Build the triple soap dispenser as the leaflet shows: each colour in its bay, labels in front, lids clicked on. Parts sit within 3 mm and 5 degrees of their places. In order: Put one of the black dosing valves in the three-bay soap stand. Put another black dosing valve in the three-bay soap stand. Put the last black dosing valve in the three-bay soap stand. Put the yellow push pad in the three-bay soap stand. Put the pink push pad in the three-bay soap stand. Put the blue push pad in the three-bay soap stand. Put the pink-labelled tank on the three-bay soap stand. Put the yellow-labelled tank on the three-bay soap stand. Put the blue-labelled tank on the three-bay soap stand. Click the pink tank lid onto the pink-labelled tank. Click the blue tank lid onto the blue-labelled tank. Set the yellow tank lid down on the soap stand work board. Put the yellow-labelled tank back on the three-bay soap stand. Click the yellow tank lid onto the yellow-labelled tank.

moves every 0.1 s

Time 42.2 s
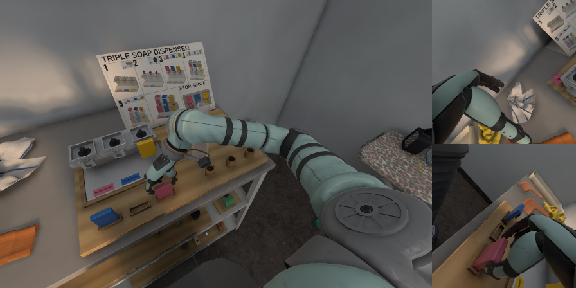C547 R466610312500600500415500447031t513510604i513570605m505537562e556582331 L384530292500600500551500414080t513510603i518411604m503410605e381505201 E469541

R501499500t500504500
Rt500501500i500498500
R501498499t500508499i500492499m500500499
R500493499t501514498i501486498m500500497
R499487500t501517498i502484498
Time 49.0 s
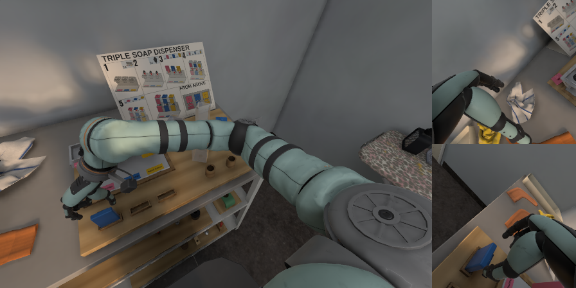C547 R433603292500600500414500449038t513505604i513574605m505537563e519576329 L384530292500600500551500414080t513510603i518411604m503410605e381505201 E469541

R502515500500499500500
R502515500t500503500i500497500
R501510500t500505500i500495500
R501506500
Rt500504500i500495500
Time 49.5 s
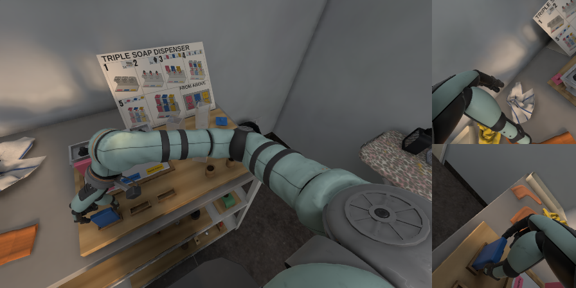C547 R433610292500600500415500448032t513509604i513570605m505537563e520580327 L384530292500600500551500414080t513510603i518411604m503410605e381505201 E469541

Rt500504500i500495500
Ri500495500
Ri500497500
R502497499t500510499i500491499m500500498
R502493499t501516498i502485498m500500497
R501487501t501517498i502484498
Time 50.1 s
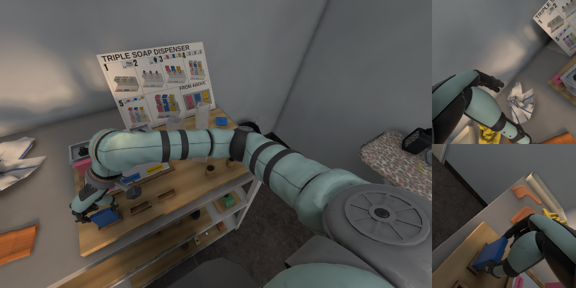C547 R433609292500600500415500448028t513511604i513567605m505537561e520580327 L384530292500600500551500414080t513510603i518411604m503410605e381505201 E469541

R501480507t501518497i502482497m500500497
R502475515m500500497
R503473527e504486507
R503474539m500500497
R503476544500501500500
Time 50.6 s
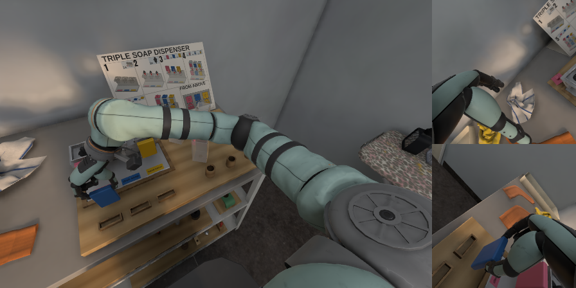C547 R434597304500600500415500448027t513511604i513566606m505537557e521572331 L384530292500600500551500414080t513510603i518411604m503410605e381505202 E469541

R503477544
R503479542m500500498
R502481538
R502485529
R502489520m500501498
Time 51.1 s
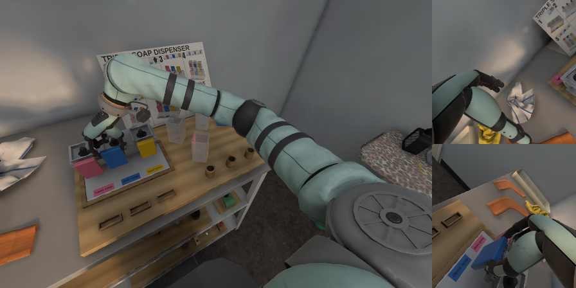C547 R434587325500600500414500448027t513511604i513566606m505537554e523563334 L384530292500600500551500414080t513510603i518411604m503410605e381505201 E469541

R502494510
hold
R501498500
hold
R501499500
R499503503
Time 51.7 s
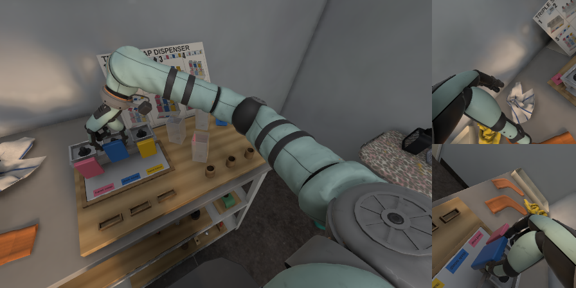C547 R434586328500600500414500448028t513511604i513566606m505538553e522562334 L384530292500600500551500414080t513510603i518411604m503410605e381505201 E469541

R497507506499501500500
R498506504
R500504501
R501503499
R502503499
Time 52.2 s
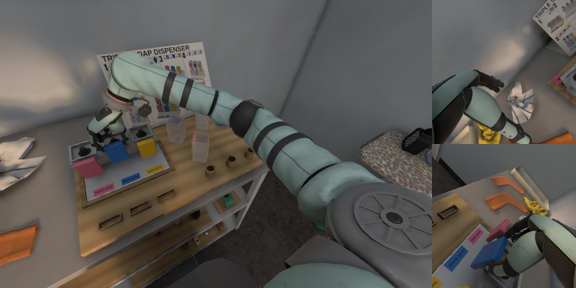C547 R433589330500600499414500449028t513511604i513566606m505538553e521564333 L384531292500600500551500414080t513510603i518411604m503410605e381505201 E469541

R502503499
R501503500
R501502500
hold
hold
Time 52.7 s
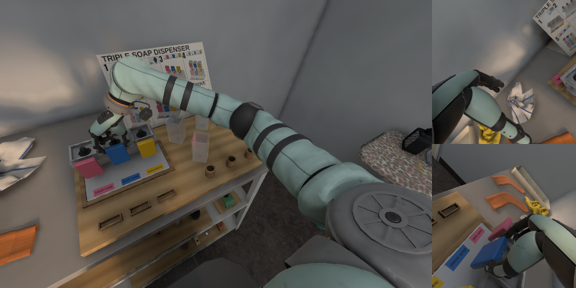C547 R433591330500600499414500449028t513511604i513566606m505538553e521565333 L384530292500600500551500414080t513510603i518411604m503410605e381505201 E469541

hold
R502502499
R501506499
R501507499
R501506499t501513498i501487498
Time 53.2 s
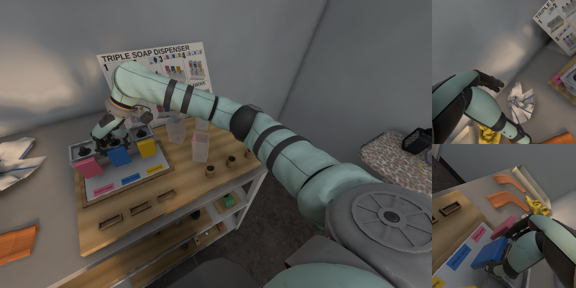C547 R433594330500600499414500449028t513511604i513566606m505538553e521567333 L384530292500600500551500414080t513510603i518411604m503410605e381505201 E469541

R501504500t500504500i500495500
R502502500t500499500i500501500
Rt500499500i500501500
R501497500t500498500i500502500
R501494500t500498500i500502500
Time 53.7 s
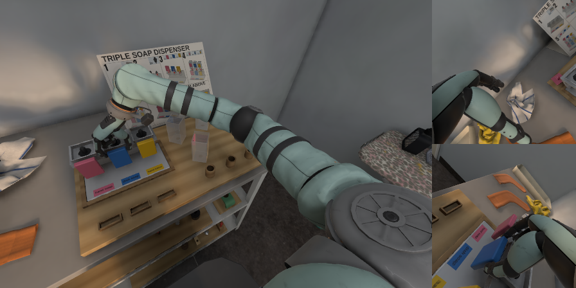C547 R433595330500600499414500449031t513509604i513569606m505538553e522568332 L384530292500600500551500414080t513510603i518411604m503410605e381505201 E469541

R501491499t500495500i500506500m500500501
R502485499i500505500m500499505
R503481500500499501500t500498500i500503500m500498506
R510485502501496501500t500497500i500503500m500499506
R520491506502492501500m500500505
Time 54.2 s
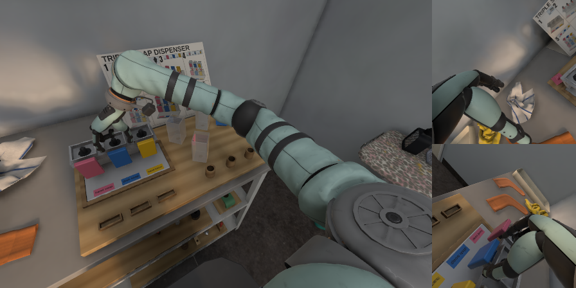C547 R436588331499600501416500445038t513504605i513575606m505536559e523564334 L384530292500600500551500414080t513510603i518411604m503410605e381505201 E469541

R531493510503487502500
R539494513504483503500m500500503
R545498515504481504500
R548502516503479504500m500500501
R549504517503478504500
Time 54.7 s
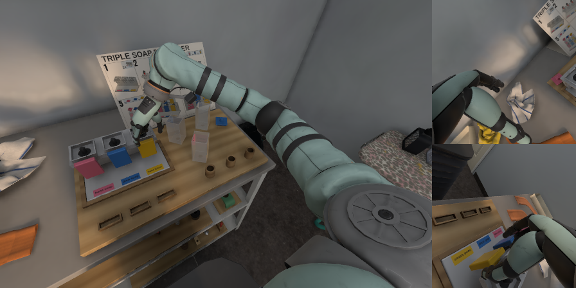C547 R455587338492599506436499423041t513503605i513576606m505536562e538566337 L384530292500600500551500414080t513510603i518411604m503410605e381505201 E469541

R549505517504478505500
R549506517503478505500
R548506517502478505500
R546505517502480504500
R542504515502482504500
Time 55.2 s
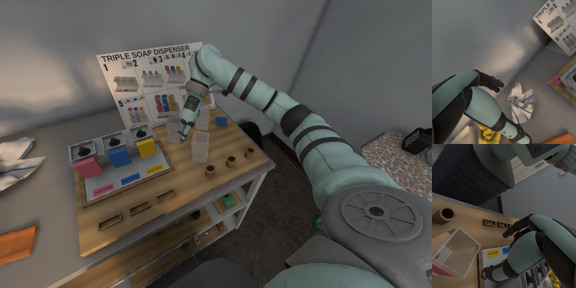C547 R483591348477597506474500403041t513503605i513576606m505536562e555567336 L384530292500600500551500414080t513510603i518411604m503410605e381505201 E469541

R533503511501486503500
R523502508500490502500
R512501504500494501500
hold
hold
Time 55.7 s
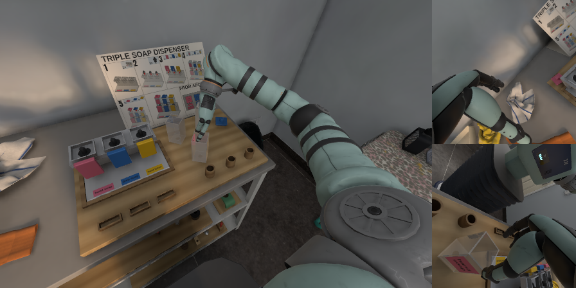C547 R491592352473596503487500401041t513503605i513576606m505536562e561566335 L384530292500600500551500414080t513510603i518411604m503410605e380505201 E469541

hold
hold
hold
R500499498
hold
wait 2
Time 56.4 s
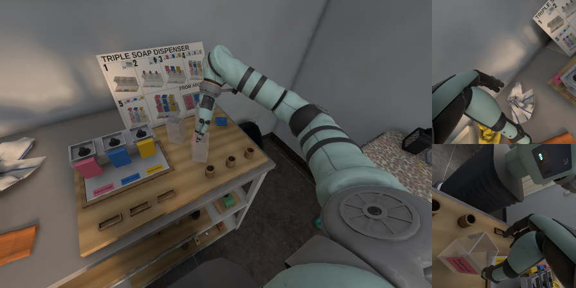C547 R490592351474596503487500401041t513503605i513576606m505536562e561566335 L384530292500600500551500414080t513510603i518411604m503410605e381505201 E469541

R500507500e496509499
R500515500e495514497
R500518500501500499500
R501517500t500502500i500499500
R501513499t500505500i500497500
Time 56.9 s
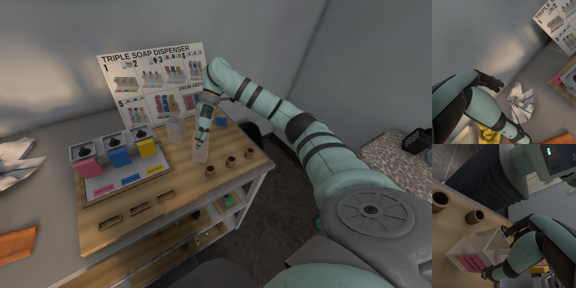C547 R490601352475597503487500401040t513504605i513575606m505536562e560572334 L384531292500600500551500414080t513510603i518411604m503410605e381505201 E469541

R501507499
R500502499i500497500
Rt500504500i500497500
Rt499503500i499497500
Rt500504500i500497500
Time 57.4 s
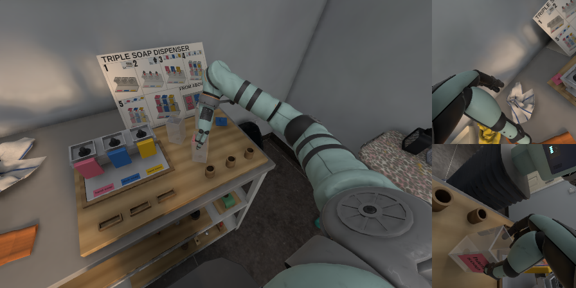C547 R490602352475597504487500401033t513508605i513572606m505536562e560573334 L384531292500600500551500414080t513510603i518411604m503410605e381505201 E469541

R501498499t500499500i500501500
R501493499500501500500t500507500i501493500m500500499
R499486498500502500500t500515498i501485498m500500497
R495477497499505500500t501521497i502479497
R490469495499510500500m500500497
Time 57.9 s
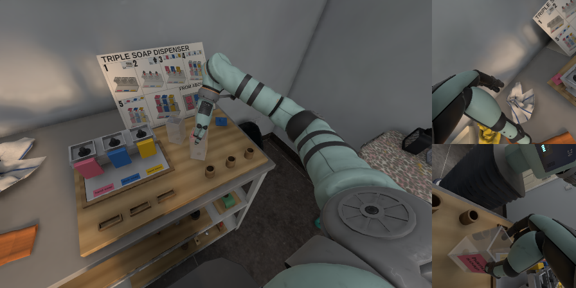C547 R489595351475597504481500402030t513510605i513569605m505536560e560570334 L384531292500600500551500414080t513510603i518411604m503410605e380505201 E469541

R481462493499518499500t502522496i502479496m500500497
R474459491498524499500
R471457490498527500500m500500497
R471458489498528500500
R471461489498528500500
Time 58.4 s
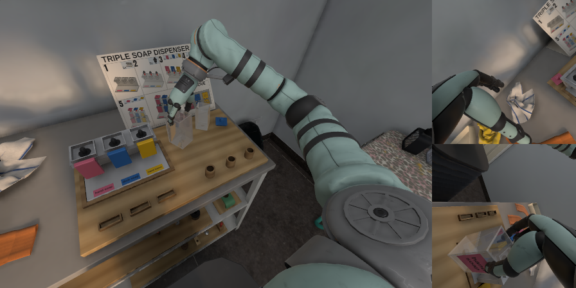C547 R474574347481598512438498421030t513511605i514569605m505536556e557561337 L384531292500600500551500414080t513510603i518411604m503410605e381505201 E469541

R471466489498528501500m500500498
R471476490498528501500e487492503
R471485490498528502500
R471492490498528502500m500501498
R471495489498528502500
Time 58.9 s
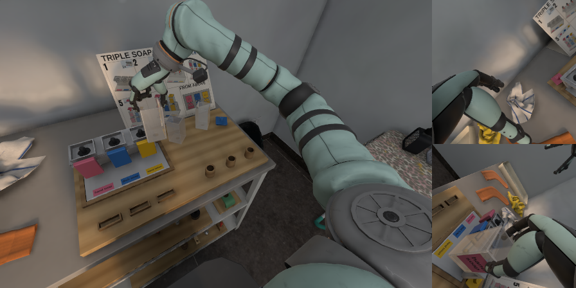C547 R458564342488598516407495463030t513511605i514569605m505537554e550554339 L384530292500600500551500414080t513510603i518411604m503410605e381505201 E469541

R471497489498528502500
R471497490499527502500
R471497490499527502500
R470497489499528502500
R470497489500528502500e466488496
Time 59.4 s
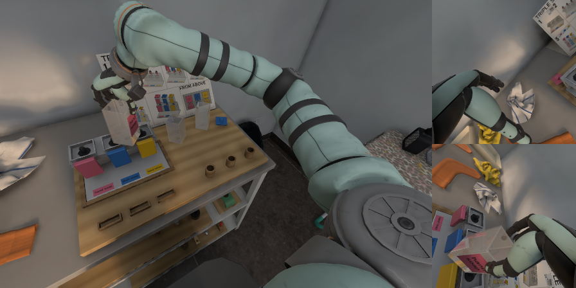C547 R442564337495598518401492515030t513511605i514569605m505537553e537546339 L384530292500600500551500414080t513510603i518411604m503410605e381505201 E469541

R471497490500528502500
R471498490500528503500
R471498490500528503500
R472500491500528502500
R472502490501528502500
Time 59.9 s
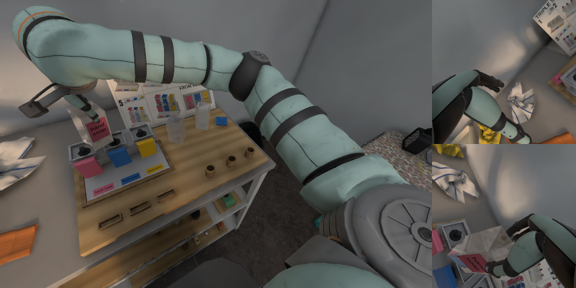C547 R426564332501599517423490563030t513511605i514569605m505537553e516538333 L384530292500600500551500414080t513510603i518411604m503410605e381505201 E469541

R473504490501526503500
R476506491501524502500
R483506494501519501500
R489504496501513502500
R495501497501507501500
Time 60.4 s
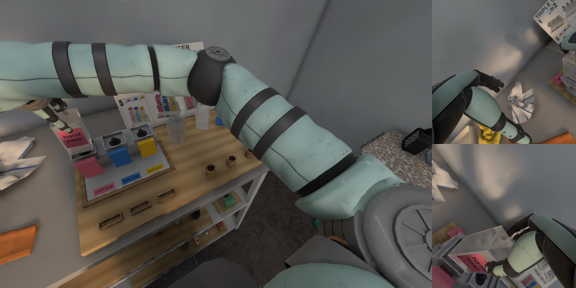C547 R415567329504598517450487585030t513511605i514569605m505537553e499533322 L384530292500600500551500414080t513510603i518411604m503410605e381505202 E469541

hold
hold
R502499500
hold
hold
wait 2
